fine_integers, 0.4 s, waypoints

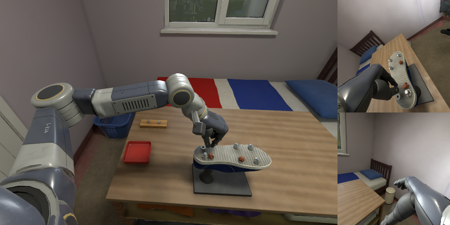R 302 -502 374, 61 8 -79, 60 -70 39, 96, tips 15 -12 123, 21 106 124, 4 106 125, -13 107 122, -28 104 102. L 484 28 220, 0 0 -100, -49 87 0, 0, tips 15 -40 125, 17 -53 126, 6 -43 73, -10 -40 65, -21 -39 58. Base. Head 22 39. Camera 112 30 636, 72 29 -63, 37 -93 0
30173,-50184,37354,25780,11212,9291,9600,1495,-1202,12307,2111,10564,12424,395,10633,12533,-1255,10668,12163,-2815,10436,10223,48363,2808,21993,-7957,30342,29,0,1492,-3972,12473,1658,-5333,12615,586,-4313,7316,-978,-4002,6509,-2111,-3930,5821,0,0,0,3783,6826

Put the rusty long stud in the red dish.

30170,-50193,37350,25769,11213,9295,9600,1492,-1201,12307,2112,10562,12425,393,10631,12533,-1256,10666,12164,-2815,10434,10224,48213,2726,22024,-10227,29765,44,806,1485,-2669,12487,1547,-6557,12627,573,-4344,7455,-991,-4018,6644,-2087,-3938,5919,3,-5,0,3780,6826
